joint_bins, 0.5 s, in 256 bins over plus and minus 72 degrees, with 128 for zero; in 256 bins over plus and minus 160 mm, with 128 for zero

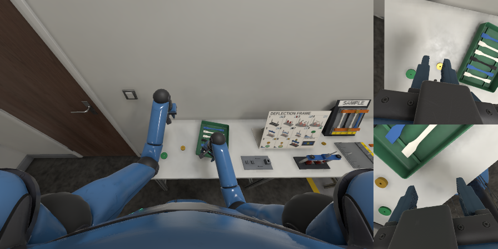R joints -10 -2 109 5 -105 52, 421 -134 120, 3 9 -100, -65 -75 -9, 72. L joints -12 27 100 0 -110 12, 610 99 292, 30 -7 -95, -2 -100 7, 24. Torso joints 830. Base. Head 0 54. Camera 104 0 897, 59 0 -81, 0 -100 0

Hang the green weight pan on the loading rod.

115 132 121 130 134 105 196 128 128 128 128 128 128 66 128 128 128 128 128 128
